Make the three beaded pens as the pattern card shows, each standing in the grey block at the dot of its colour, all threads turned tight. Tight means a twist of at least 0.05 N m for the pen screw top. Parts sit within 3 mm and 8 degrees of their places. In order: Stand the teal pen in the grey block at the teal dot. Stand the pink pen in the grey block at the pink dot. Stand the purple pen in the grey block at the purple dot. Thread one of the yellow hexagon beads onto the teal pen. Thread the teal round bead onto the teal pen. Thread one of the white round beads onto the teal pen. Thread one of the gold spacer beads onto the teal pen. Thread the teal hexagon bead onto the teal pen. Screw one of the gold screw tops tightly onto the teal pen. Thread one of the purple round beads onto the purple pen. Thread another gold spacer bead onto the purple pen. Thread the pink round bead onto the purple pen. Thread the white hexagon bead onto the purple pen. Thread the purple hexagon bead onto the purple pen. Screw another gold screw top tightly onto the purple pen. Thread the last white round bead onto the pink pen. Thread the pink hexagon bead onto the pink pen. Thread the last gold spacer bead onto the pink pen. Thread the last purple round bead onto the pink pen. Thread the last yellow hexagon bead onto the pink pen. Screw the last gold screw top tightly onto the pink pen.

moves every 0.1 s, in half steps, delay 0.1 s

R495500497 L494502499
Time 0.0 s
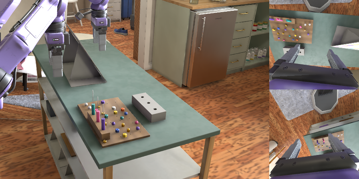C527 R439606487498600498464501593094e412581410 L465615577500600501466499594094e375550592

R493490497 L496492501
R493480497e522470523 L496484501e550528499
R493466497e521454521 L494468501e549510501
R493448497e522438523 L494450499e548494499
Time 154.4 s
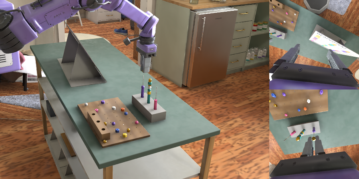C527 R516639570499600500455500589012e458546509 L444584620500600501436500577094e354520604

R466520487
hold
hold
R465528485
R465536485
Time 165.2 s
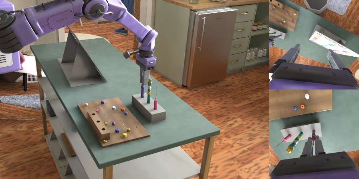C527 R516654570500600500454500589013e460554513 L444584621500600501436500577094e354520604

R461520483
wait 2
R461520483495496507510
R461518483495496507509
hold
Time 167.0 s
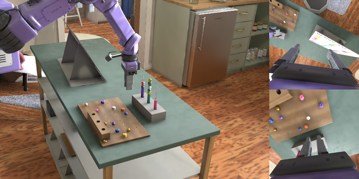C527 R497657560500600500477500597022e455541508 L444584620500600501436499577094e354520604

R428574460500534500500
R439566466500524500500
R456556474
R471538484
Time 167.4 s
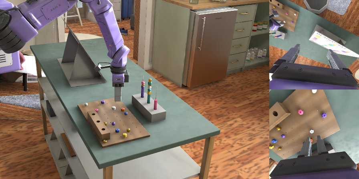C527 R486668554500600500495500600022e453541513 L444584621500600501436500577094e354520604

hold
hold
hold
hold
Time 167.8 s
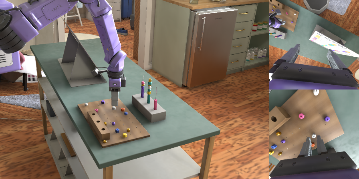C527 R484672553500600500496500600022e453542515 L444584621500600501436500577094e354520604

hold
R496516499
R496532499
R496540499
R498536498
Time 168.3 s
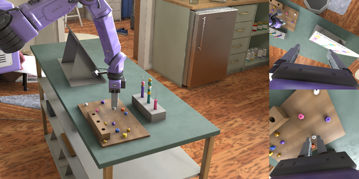C527 R484675553500600500496500600022e454545517 L444584621500600501436500577094e354520604

R498526498
R495516497
R495508497
hold
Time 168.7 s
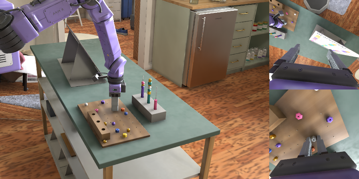C527 R484679553500600500496500600022e455547518 L444584621500600501436500577094e354520604

hold
R496502499
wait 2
R496500499500502500489
hold
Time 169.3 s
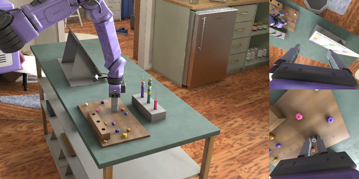C527 R484679553500600500496500600022e455548518 L444584621500600501436500577094e354520604

hold
hold
R496498499
R496492499502498498496
R498476498
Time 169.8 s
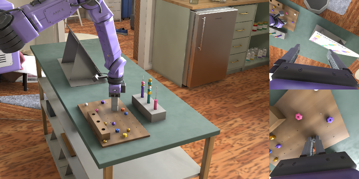C527 R484678553500600500497500600014e455547518 L444584621500600501436500577094e354520604

R502456500500496498500
R513432508500492500500
R531416516500482500500
R546404526500474500500e519506467
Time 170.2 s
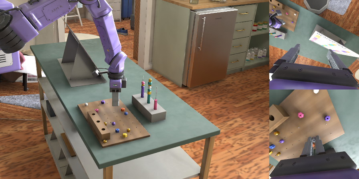C527 R485671553500600500494500600014e453543516 L444584621500600501436500577094e354520604

R559402530498468500500
R565400531498468500500
R567400531498466500500
R567402533500466500500
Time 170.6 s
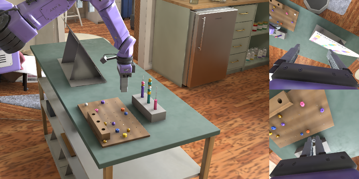C527 R495656559500600500477500597014e454538508 L444584620500600501436500577094e354520604

R565408533500466500500
R561428532498470500500
R557456532496474503500
R546482528496480503500
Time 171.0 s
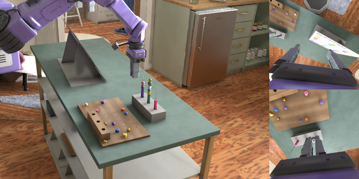C527 R506642564500600500460500592014e455539505 L444584620500600501436500577094e354520604

R529502518497486505500
R509512507
hold
hold
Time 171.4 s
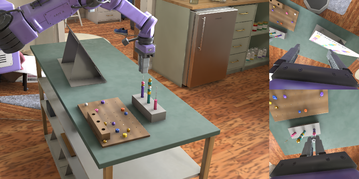C527 R515639569499600500455500589014e457545509 L444584621500600501436500577094e354520604

hold
hold
hold
hold
hold
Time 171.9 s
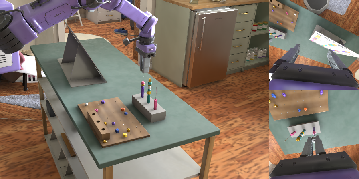C527 R515639569500600500455500589014e458546509 L444584621500600501436500577094e354520604

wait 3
R468526486
R468534486
R468540486
R470540486
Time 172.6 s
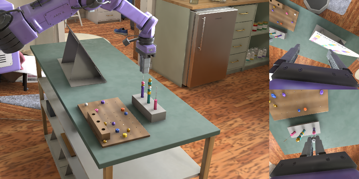C527 R515640569500600500455500589014e458546509 L444584621500600501436500577094e354520604

R470540488
R470540486
R470540486
R468542486
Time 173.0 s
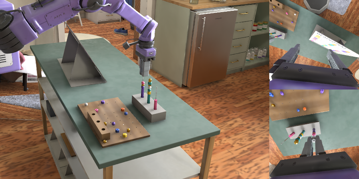C527 R515644570500600500455500589014e458548510 L444584621500600501436500577094e354520604

R468546486
R468548486
R468544486
R468538486
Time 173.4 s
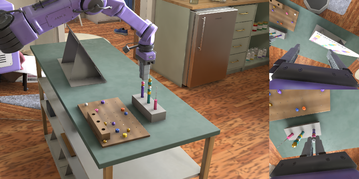C527 R515648570500600500455500589014e459550511 L444584621500600501436500577094e354520604

hold
hold
hold
hold
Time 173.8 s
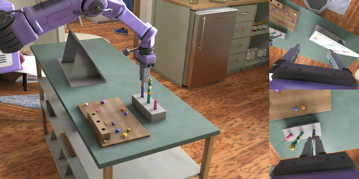C527 R516650570500600500455500589014e459552512 L444584621500600501436500577094e354520604

hold
R463518485495496507510
R463520485495496507508
hold
hold
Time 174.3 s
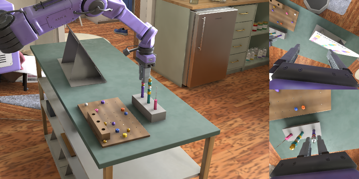C527 R516650570500600500455500589024e459552512 L444584621500600501436500577094e354520604

R465512485
R465500485
R457486480497498505500
R441474470496502503500e500502502
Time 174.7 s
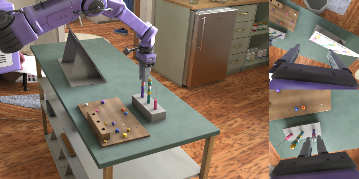C527 R516649570500600500454500589022e459551512 L444584621500600501436500577094e354520604

R416486466498508500500
R394512467498514500500
R373546474498520500500
R366568485498524500500
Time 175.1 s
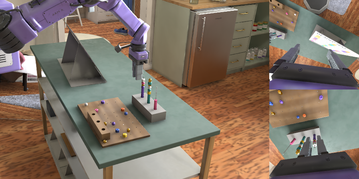C527 R505647566501600501459500591022e457543507 L444584620500600501436499577094e354520604

R368580493498526500500
R374582498500526500500
R381582499500524500500
R389580498500520500500
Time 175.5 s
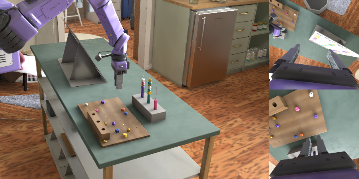C527 R485659566501600500473500596022e451538514 L444584621500600500436499577094e354520604

R409570499
R433556499502508500500
R458538500
R476522499
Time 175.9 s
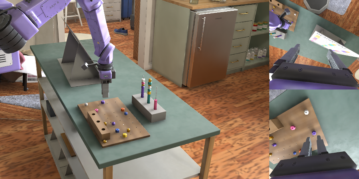C527 R471670566501600500480500598022e446540524 L444584621500600501436500577094e354520604

R488510498
hold
hold
hold
R496516499
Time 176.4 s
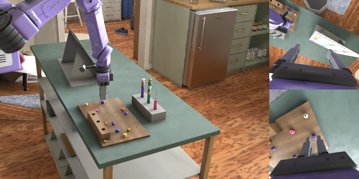C527 R470672566501600500481500598022e446541526 L444584620500600501436500577094e354520604

R496530499
R496538499
R496534499500498500500
R496526499
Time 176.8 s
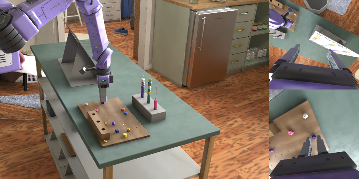C527 R470675566501600500481500598022e446544527 L444584621500600501436500577094e354520604

R496518499
hold
hold
R496502499500500500500
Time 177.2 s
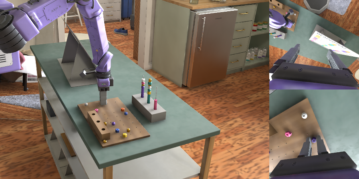C527 R470679566500600500480500598022e447547528 L444584621500600501436500577094e354520604

hold
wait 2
R494500499500500500489
hold
hold
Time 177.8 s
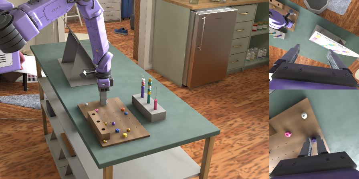C527 R470679566500600500480500598013e447547528 L444584621500600501436500577094e354520604

hold
R496498499
R496492499500500500496
R500474500
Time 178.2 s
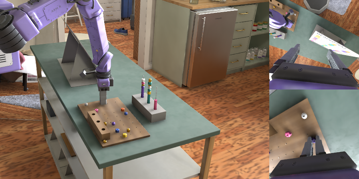C527 R470678566500600500480500598014e447546528 L444584621500600501436500577094e354520604

R504450499500498500500
R524428501500494500500e523492464
R551414503500488500500e533496451
R578408505500482500500e543508445
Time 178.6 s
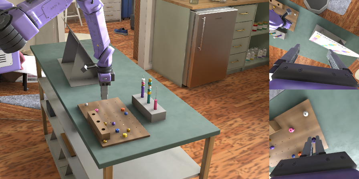C527 R472671566500600500479500598014e447542525 L444584621500600500436500577094e354520604

R592406505500480500500e545518449
R600404506500480498500e542528458
R600404504500480498500
R602404504500480498500
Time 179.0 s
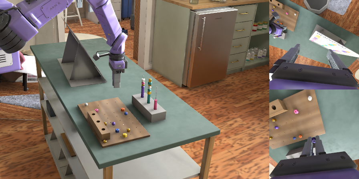C527 R487655567500600500469500595014e451538514 L444584621500600501436500577094e354520604

R597410502498480500500
R593428499498480502500
R585456498496482503500
R568480496496486503500
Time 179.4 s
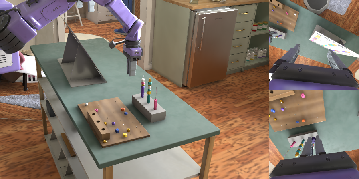C527 R503641568499600500458500591014e454539507 L444584621500600501436500577094e354520604

R546500493
R519508493496494503500
hold
hold
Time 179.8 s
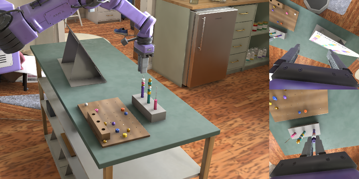C527 R514639569499600500454500589014e457544508 L444584621500600501436500577094e354520604

R474516488
hold
hold
hold
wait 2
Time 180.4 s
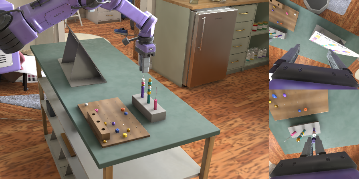C527 R515639569500600500454500589014e458545509 L444584621500600501436500577094e354520604

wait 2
R470526486
R470534488
R472540488
R472540488
R472538486
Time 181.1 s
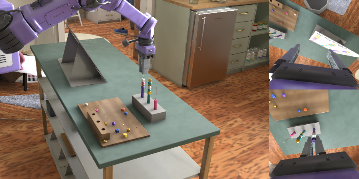C527 R515641569500600499454500589014e458547510 L444584621500600501436500577094e354520604

R470538486
R470538486
R470538486
R470534486
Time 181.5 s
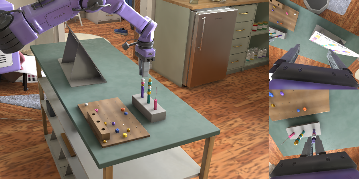C527 R515644569500600500454500589014e458548510 L444584621500600501436500577094e354520604

R470530486
R470526486
hold
R468518486
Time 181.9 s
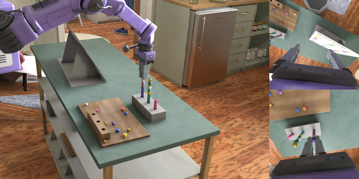C527 R515647569500600500454500589014e459549511 L444584621500600501436500577094e354520604

hold
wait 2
R467518484497498507510
R467518484497498507506
hold
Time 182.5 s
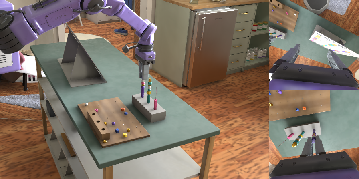C527 R515647569500600500455500589022e459549511 L444584621500600501436500577094e354520604

R468516486495496505500
R468514486495492505500
R468506486495476505500
R465494485497456505500
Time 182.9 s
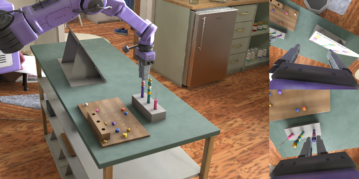C527 R515647569500600500454500589020e459549511 L444584620500600501436500577094e354520604

R454480476497442505500
R442474464498434502500
R437490438498434500500e513500466
R439514412498432500500
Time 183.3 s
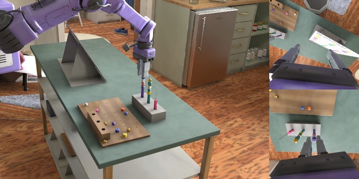C527 R513643568500600500433500575020e459546507 L444584621500600500436500577094e354520604

R450540390498432500500
R465556380498432500500
R478562376498434500500
R488562376498434500500
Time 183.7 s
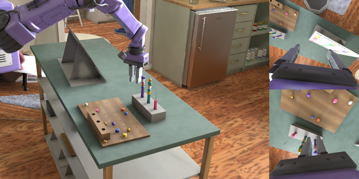C527 R505647554500600500411500545020e460542492 L444584620500600500436500577094e354520604

R488560376498434500500
R488560374498434498500
R486560373498434498500e517562435
R486562373498434498500
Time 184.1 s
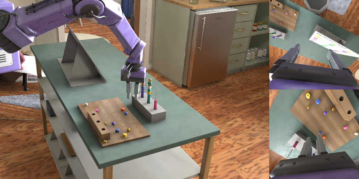C527 R503657535500600500400500509020e462546477 L444584621500600500436500577094e354520604

R487560381498434500500
R489558393498436500500
R492548414498448498500
R493534438498464498500
